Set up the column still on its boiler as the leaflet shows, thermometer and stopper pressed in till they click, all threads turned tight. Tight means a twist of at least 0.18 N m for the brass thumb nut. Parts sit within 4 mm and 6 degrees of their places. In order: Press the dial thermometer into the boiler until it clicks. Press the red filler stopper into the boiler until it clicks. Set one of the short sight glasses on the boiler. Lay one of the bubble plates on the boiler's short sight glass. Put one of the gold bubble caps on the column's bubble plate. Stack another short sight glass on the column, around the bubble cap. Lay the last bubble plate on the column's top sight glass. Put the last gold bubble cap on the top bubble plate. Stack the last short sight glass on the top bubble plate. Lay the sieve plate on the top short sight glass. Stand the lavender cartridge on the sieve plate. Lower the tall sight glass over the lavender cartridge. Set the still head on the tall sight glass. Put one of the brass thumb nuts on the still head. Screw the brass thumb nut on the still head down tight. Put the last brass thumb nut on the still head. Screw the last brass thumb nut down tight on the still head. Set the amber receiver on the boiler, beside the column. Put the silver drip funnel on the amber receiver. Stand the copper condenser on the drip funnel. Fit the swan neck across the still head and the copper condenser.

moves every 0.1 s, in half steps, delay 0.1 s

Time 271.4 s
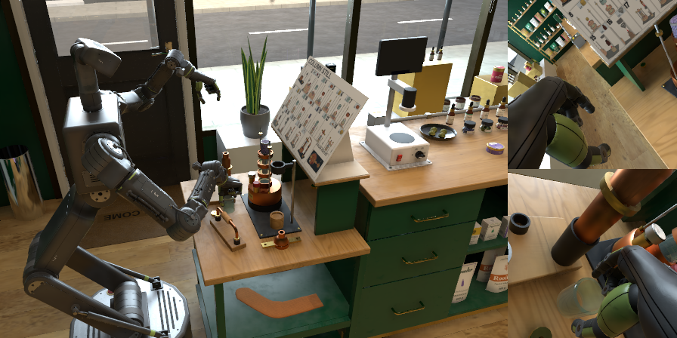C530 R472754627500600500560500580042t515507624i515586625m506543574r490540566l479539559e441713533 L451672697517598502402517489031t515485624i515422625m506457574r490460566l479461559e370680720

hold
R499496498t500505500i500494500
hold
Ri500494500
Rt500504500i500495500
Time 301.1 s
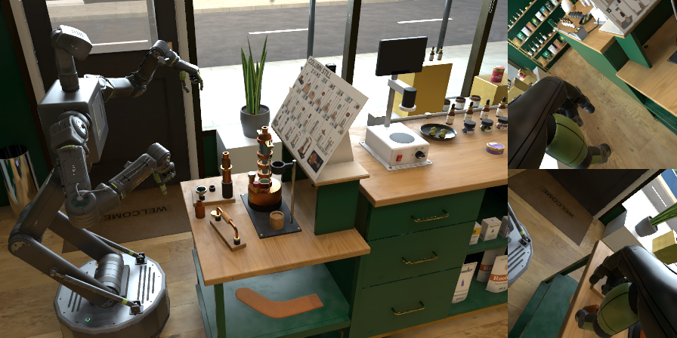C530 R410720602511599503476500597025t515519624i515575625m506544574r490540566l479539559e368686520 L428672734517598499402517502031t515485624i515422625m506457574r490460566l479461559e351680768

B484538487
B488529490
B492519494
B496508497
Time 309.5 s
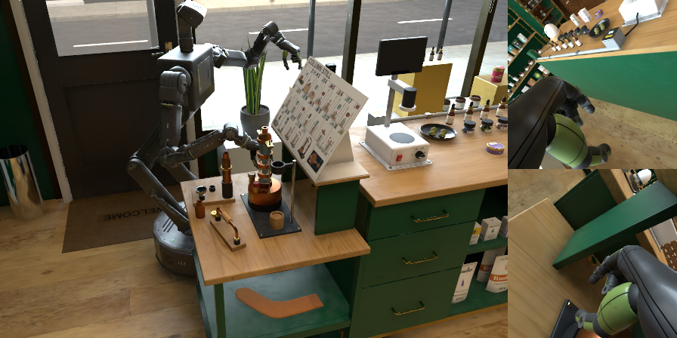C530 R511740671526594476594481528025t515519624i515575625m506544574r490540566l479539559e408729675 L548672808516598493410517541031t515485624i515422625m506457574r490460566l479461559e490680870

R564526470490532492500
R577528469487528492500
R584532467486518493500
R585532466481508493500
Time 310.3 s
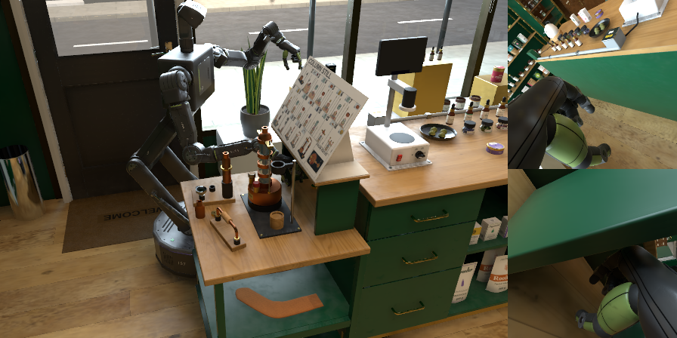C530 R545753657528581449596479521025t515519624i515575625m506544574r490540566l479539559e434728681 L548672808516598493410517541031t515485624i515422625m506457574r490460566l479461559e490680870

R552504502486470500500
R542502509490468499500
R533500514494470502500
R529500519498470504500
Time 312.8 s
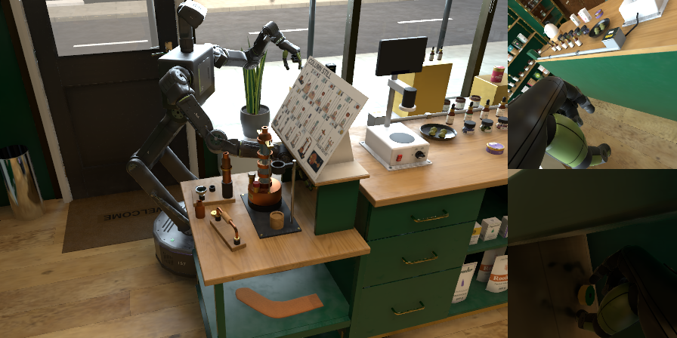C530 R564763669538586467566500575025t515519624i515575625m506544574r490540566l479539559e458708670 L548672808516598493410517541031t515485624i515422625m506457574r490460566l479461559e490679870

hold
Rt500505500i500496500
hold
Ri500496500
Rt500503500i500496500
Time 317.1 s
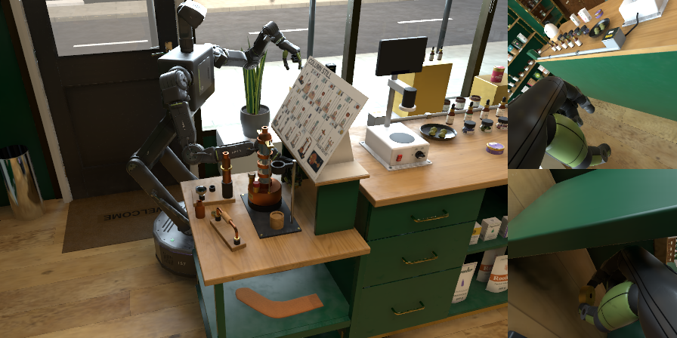C530 R540754658524582449596487524011t515529624i515565625m506545562r490543556l478541551e432725673 L548672808516599493410517541031t515485624i515422625m506457574r490460566l479461559e490680870

R419466526526508500500
R415462531523498502500
R410460534519488504500e428496478
R413462535515478505500
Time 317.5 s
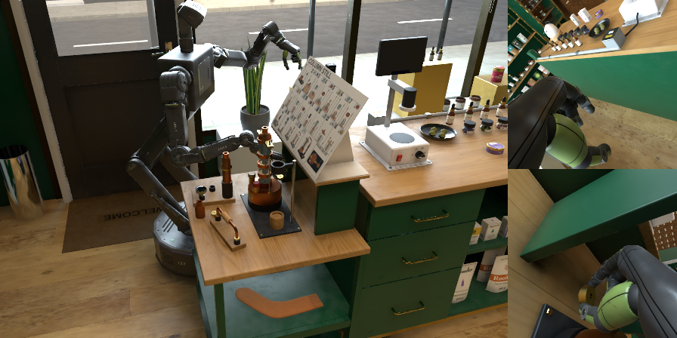C530 R520746665524591465596483520011t515529624i515565625m506545562r490543556l478541551e414727671 L548672808516598493410517541031t515485624i515422625m506457574r490460566l479461559e490680870

R425464535512470507500
R437466531510466508500
R448470529508464509500
R455472527507464507500
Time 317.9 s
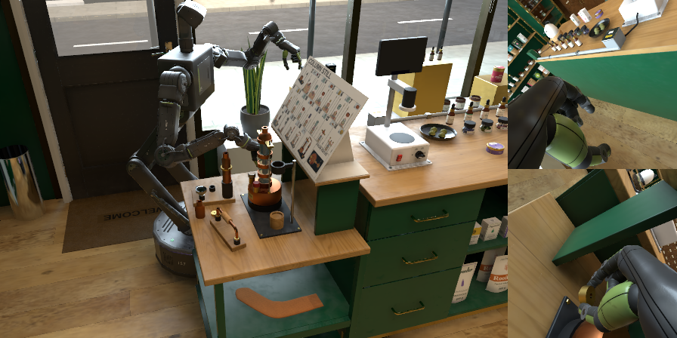C530 R507739673526594477590485540011t515529624i515565625m506545562r490543556l478541551e403720660 L548672808516599493410517541031t515485624i515422625m506457574r490460566l479461559e490680870

R459474524505464508500
R462474522505462508500
R466472522504462509500
R468474521503464508500e502468470
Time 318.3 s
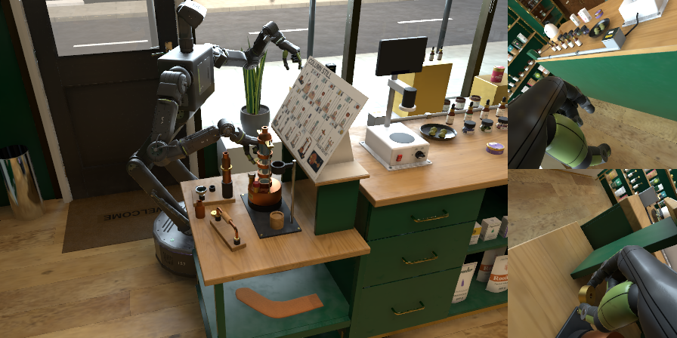C530 R499733678525596487578489562011t515529624i515565625m506545562r490543556l478541551e400711651 L548672808516598493410517541031t515485624i515422625m506457574r490460566l479461559e490680870

R468474521503464508500e505474475
R466474522501464509500
R468474521501464509500
R471474521501464509500
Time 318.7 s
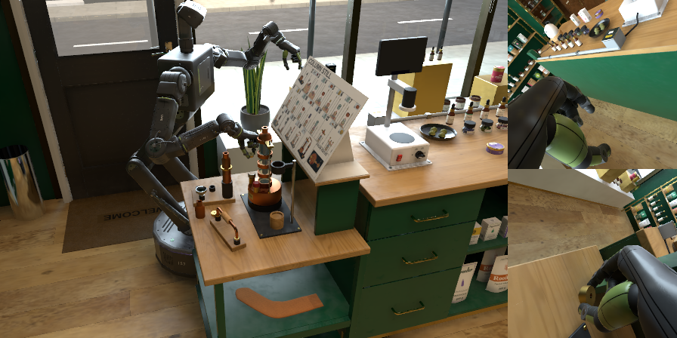C530 R492728683521597494559492580011t515529624i515565625m506545562r490543556l478541551e401706646 L548672808516598493410517541031t515485624i515422625m506457574r490460566l479461559e490680870

R471476521501464509500
R471476521499464510500
R471476521498466508500
R473476520498468508500
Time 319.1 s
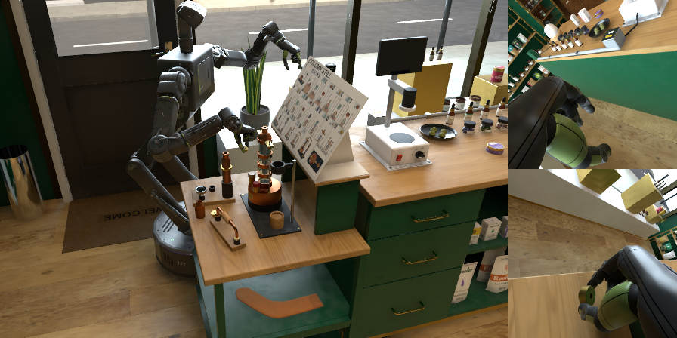C530 R486723688516599498536496593011t515529624i515565625m506545562r490543556l478541551e406701642 L548672808516599493410517541031t515485624i515422625m506457574r490460566l479461559e490680870

R473478517498470508500
R478482514497474507500
R482486512498480504500
R489490509499486503500
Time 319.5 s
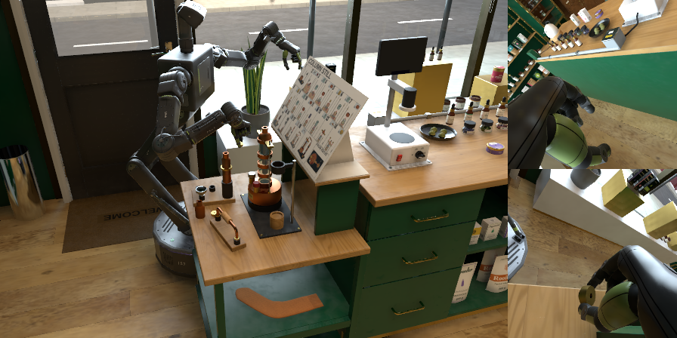C530 R481720691512599499518499598011t515529624i515565625m506545562r490543556l478541551e411700641 L548672808516599493410517541031t515485624i515422625m506457574r490460566l479461559e490680870

R493494504
hold
hold
hold
B498499501
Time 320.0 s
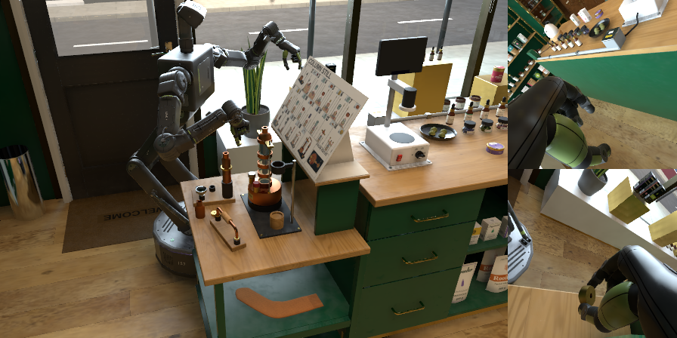C530 R480719692511599499515499599011t515529624i515565625m506545562r490543556l478541551e412700641 L548672808516599493410517541031t515485624i515422625m506457574r490460566l479461559e490680870

Rt503518494i503481493 B493496504
B485491510
B477486515
B469482519
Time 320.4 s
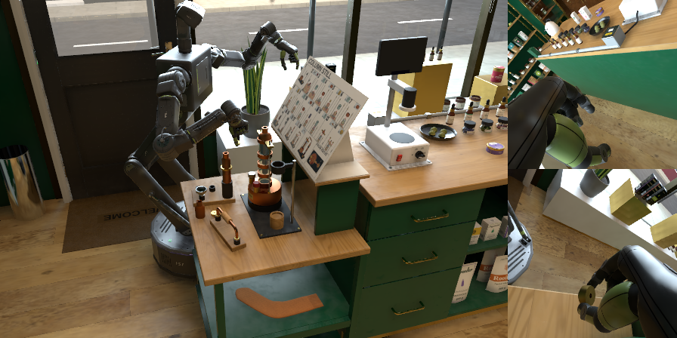C530 R476720692511599499513500599011t516529624i516564625m506545562r490543556l478541551e408699639 L541672810516599493409517538031t515485624i515422625m506457574r490460566l479461559e481680870

B462478523
B456474528
B452470531
B448468533
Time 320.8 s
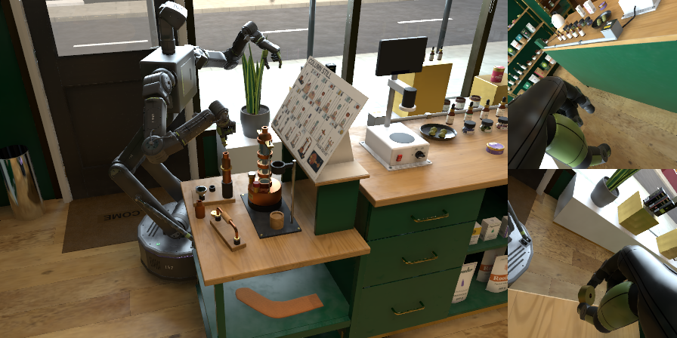C530 R461719691511599500505500600011t516529624i516564625m506545562r490543556l478541551e398700633 L516672814516598494406517531031t515485624i515422625m506457574r490460566l479461559e452680869

Rt500519494 B444466536
B442464538
B441463538
B440463538
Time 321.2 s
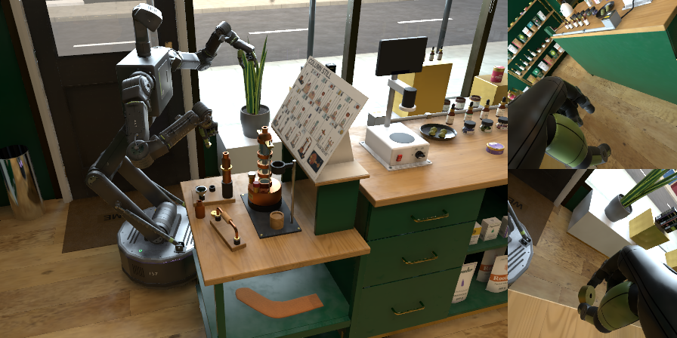C530 R441719687511599501494500600011t515529624i516564625m506545562r490543556l478541551e385700623 L482672816517598496404517520031t515485624i515422625m506457574r490460566l479461559e412680863

B442464537
B443465537
B446467535
B450470532
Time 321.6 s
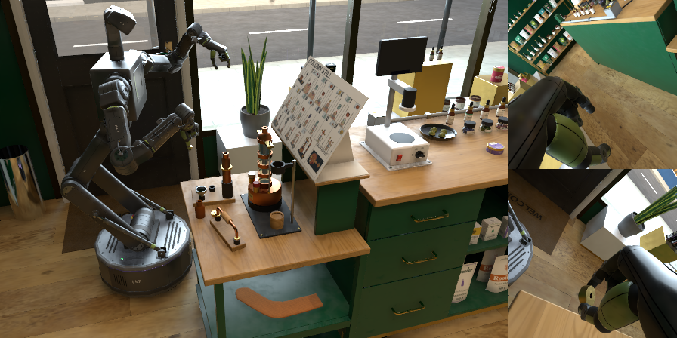C530 R422719681511599503483499598011t515529624i516564625m506545562r490543556l478541551e373700611 L448672813517598498402517509031t515485624i515422625m506457574r490460566l479461559e374680853

B456473528
B461477525
B468481520
B475485516
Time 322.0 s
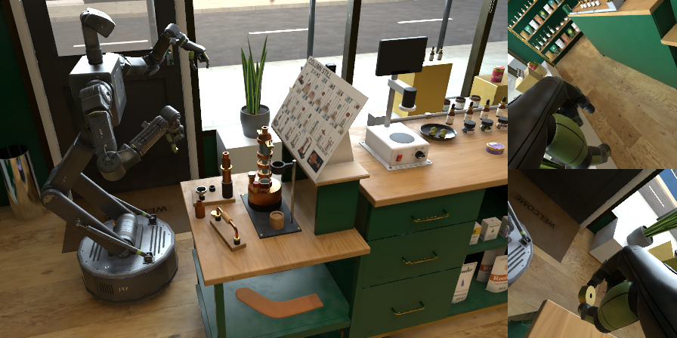C530 R409719676511599504475499597011t515529624i516564625m506545562r490543556l478541551e366700603 L425671809518598500402518502031t515485624i515422625m506457574r490460566l479461559e348680844

B484490510
B491495505
B497497503
B498493505
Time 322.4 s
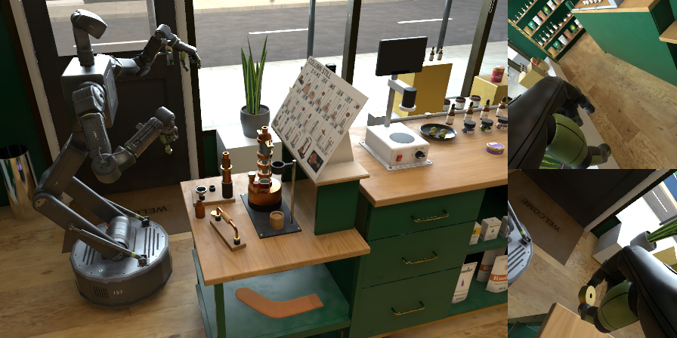C530 R406719674511599504473499596011t515529624i516564625m506545562r490543556l478541551e364700600 L419671808517598500402517500031t515485624i515422625m506457574r490460566l479461559e341680841

B497484509
B494475514
B493467519
B491460524
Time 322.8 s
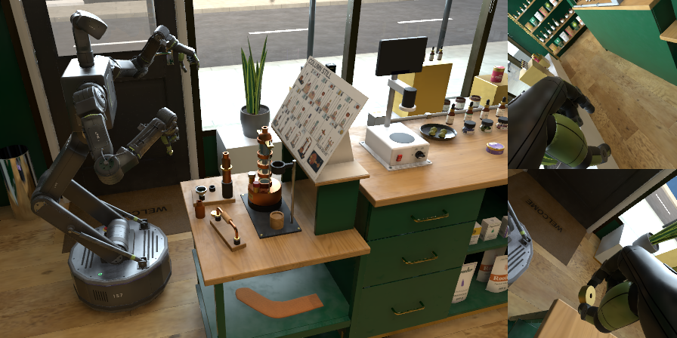C530 R407719668511599504469500595011t515529624i516564625m506545562r490543556l478541551e368699592 L415672803517598501402517496031t515485624i515422625m506457574r490460566l479461559e336680832

B490452528
B489447531
B488442535
B487438537
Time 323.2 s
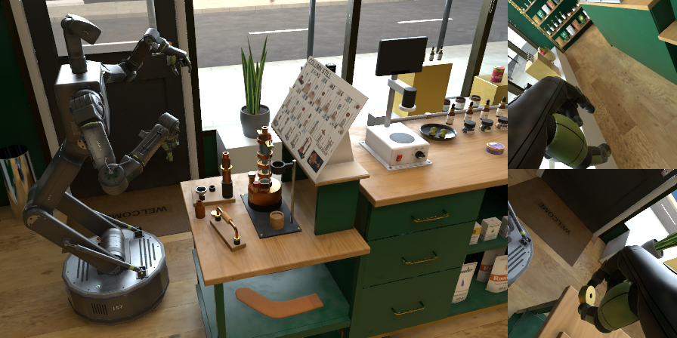C530 R410719654510599505461500592011t515529624i516564625m506545562r490543556l478541551e379700575 L406672789517599502402517487031t515485624i515422625m506457574r490460566l479461559e325680810

B487435538
B487434539
B486434539
B486434539
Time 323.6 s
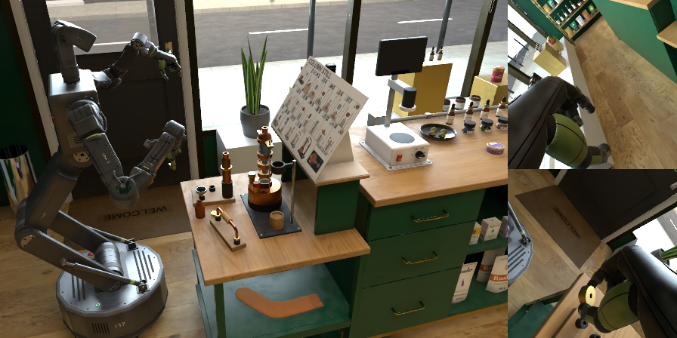C530 R416719636509599506450499587011t515529624i516564625m506545562r490543556l478541551e394700554 L396672769517598504405517476031t515485624i515422625m506457574r490460566l479461559e313680782

B487436538
B488438537
B488442534
B489447531
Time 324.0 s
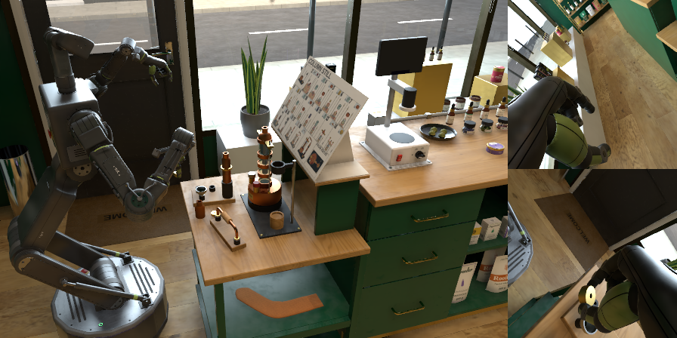C530 R423719622509599507442499581011t515529624i516564625m506545562r490543556l478541551e407700540 L390671752516598506407517466031t515485624i515422625m506457574r490460566l479461559e306680760

B490453528
B491460524
Rt503518494 B493468519
B494476514
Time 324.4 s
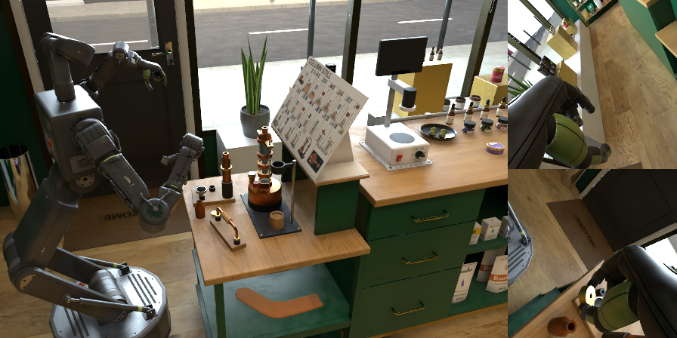C530 R430720610508599508435499576011t515529624i516564625m506545562r490543556l478541551e423700525 L386671737516598508411517459031t515485624i515422625m506457574r490460566l479461559e301680734

B496485509
B498493504
hold
hold
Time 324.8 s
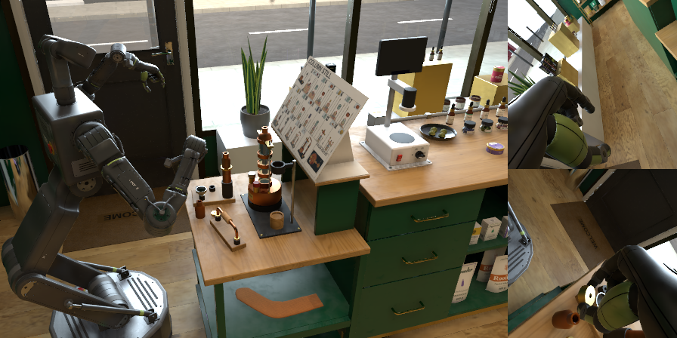C530 R431719608508599508434499575011t516529624i516564625m506545562r490543556l478541551e426700523 L385672734516598508411517457031t515485624i515422625m506457574r490460566l479461559e300680730

R514488510502510499500t500519494
R530476516502522496500
R541466523505530492500
R547462529505534492500
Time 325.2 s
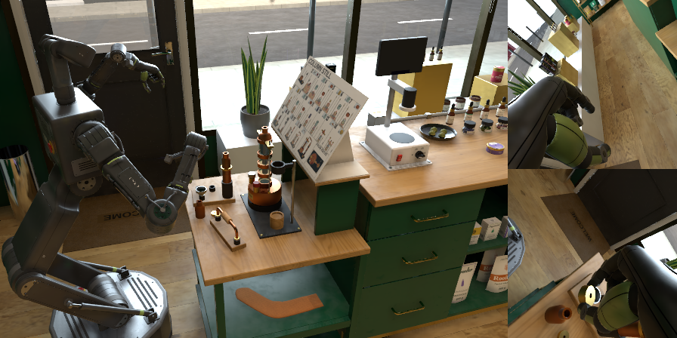C530 R437715612512599508445500583011t515529624i516565625m506545562r490543556l478541551e428699525 L385672735516599508411517457031t515485624i515422625m506457574r490460566l479461559e301680730

R550460532505534492500
R548460533505536492500
R548460533503536491500
R548460533503536491500
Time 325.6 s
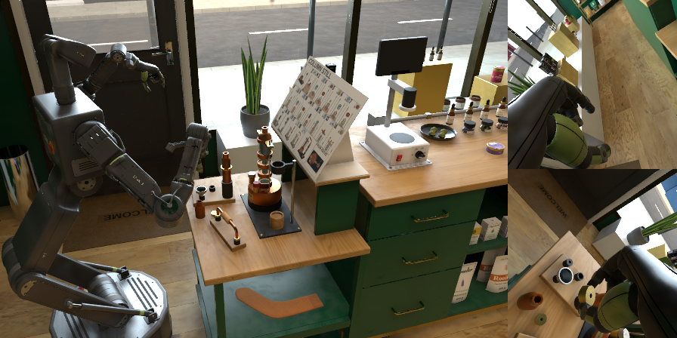C530 R448707619519598507469500595011t515529624i516565625m506545562r490543556l478541551e433698532 L385672735516599508411517457031t515485624i515422625m506457574r490460566l479461559e301680730

R548460533503536491500
R551460534501536490500
R551458534501536490500
R551458534501536490500
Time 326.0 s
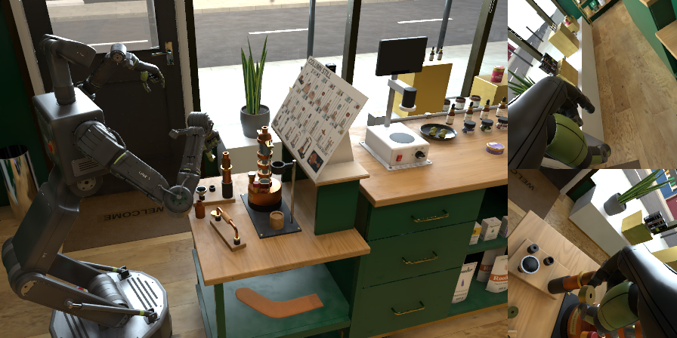C530 R460699626527596501496500600011t515529624i516565625m506545562r490543556l478541551e440695542 L385672735516598508411517457031t515485624i515422625m506457574r490460566l479461559e301680730

R551460534501536490500
R551460534500536488500
R549460535498536489500
R549460535498536489500
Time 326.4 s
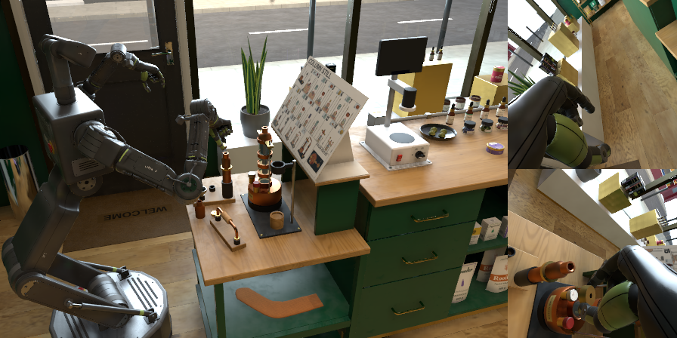C530 R471691634532594492523500597011t515529624i516565625m506545562r490543556l478541551e445690555 L385672735516598508411517457031t515485624i515422625m506457574r490460566l479461559e301680730

R551462534498536489500
R551462534498536489500
R552464536496536491500
R552464536496536491500
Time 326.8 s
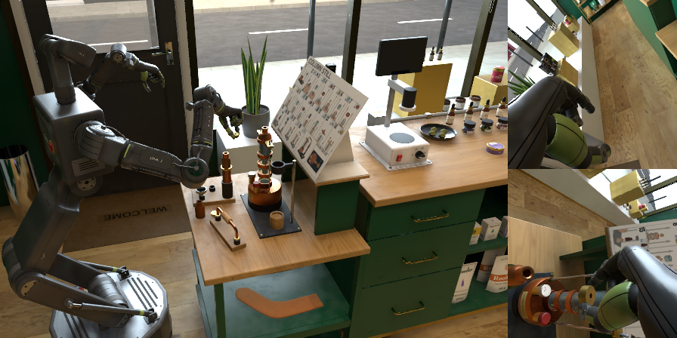C530 R483683641535592481548500588011t515529624i516565625m506545562r490543556l478541551e449683570 L385672735516598508411517457031t515485624i515422625m506457574r490460566l479461559e301680730

R553466534495536492500
R553468534495536492500
R553472534495534492500
R553478534495534492500
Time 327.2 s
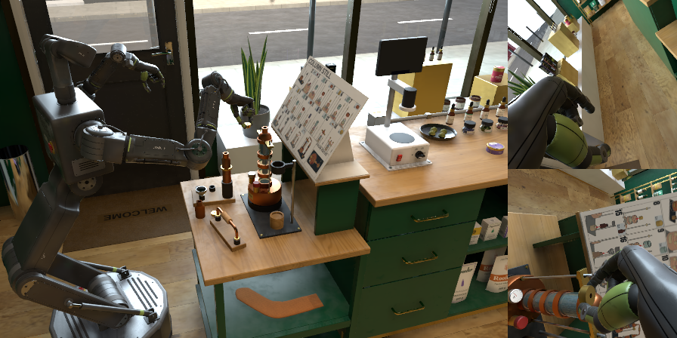C530 R494676649532589468570500572011t515529624i516565625m506545562r490543556l478541551e449673585 L385672735516598508411517457031t515485624i515422625m506457574r490460566l479461559e301680730

R548486531494530494500
R540494524495524496500
R530502516498518497500
R519508507498510497500
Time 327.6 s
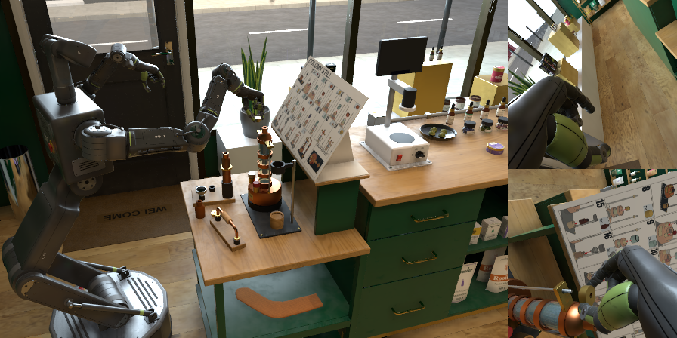C530 R503675655528587459582501557011t515529624i516565625m506545562r490543556l478541551e446665597 L385672735516598507411517457031t515485624i515422625m506457574r490460566l479461559e300680730

R508508502499504498500
hold
R499500496502500499500
hold
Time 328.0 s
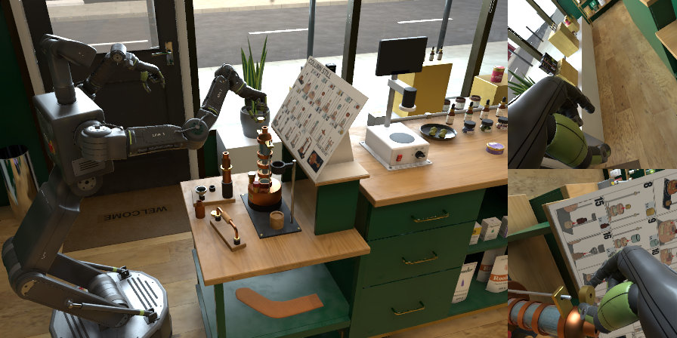C530 R504676655527586458584500555011t515529624i516565625m506545562r490543556l478541551e445665598 L385672735516598507411517457031t515485624i515422625m506457574r490460566l479461559e301680730

hold
R498504494
R498512489
R500518488
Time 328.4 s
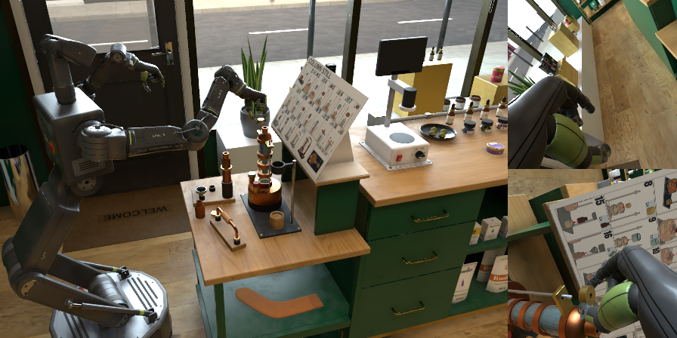C530 R504677654528586458584500555011t515529624i516565625m506545562r490543556l478541551e446667597 L385672735516598507411517457031t515485624i515422625m506457574r490460566l479461559e300680730

R500518493
R501510497
R499502498
hold
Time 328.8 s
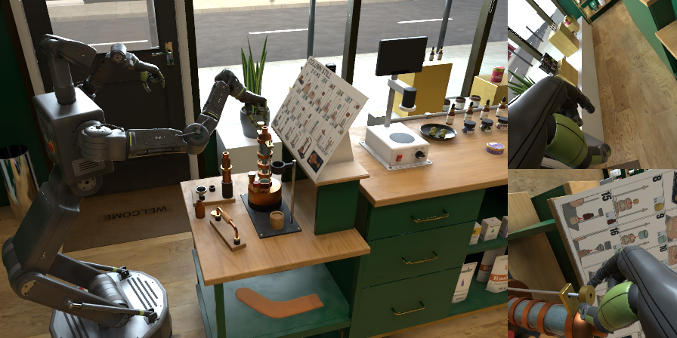C530 R504680654528586458584500555011t515529624i516565625m506545562r490543556l478541551e446669596 L385672735516598507411517457031t515485624i515422625m506457574r490460566l479461559e300680730

hold
hold
R499502496
R499506496
R499508496
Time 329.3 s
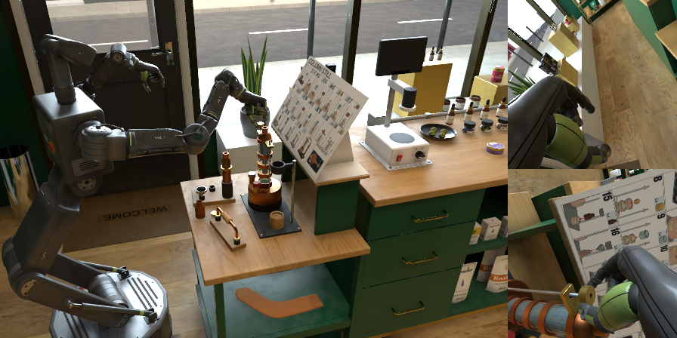C530 R504681654528586458584500555011t515529624i516565625m506545562r490543556l478541551e446669596 L385672735516598507411517457031t515485624i515422625m506457574r490460566l479461559e300680730

R499508496
R499508496
R499508496
R499508496
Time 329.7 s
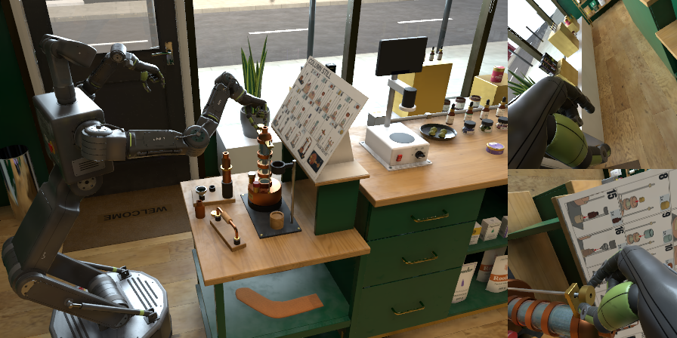C530 R504683654528586458584500555011t515529624i516565625m506545562r490543556l478541551e446671595 L385672735516598507411517457031t515485624i515422625m506457574r490460566l479461559e300680730

R499508498
R499508498
R499508498
R501498497
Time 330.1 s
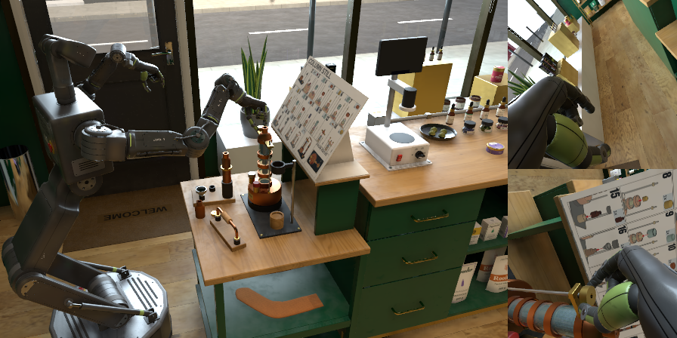C530 R504684654528586458584499555011t515529624i515564625m506545562r490543556l478541551e446672595 L385672735516598508411517457031t515485624i515422625m506457574r490460566l479461559e301680730

R501498497
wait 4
Rt502518495i503482494
R499498496t501509498i501491498
R499496496t500499500i500501500
R499496496507504503500t500498500i500502500
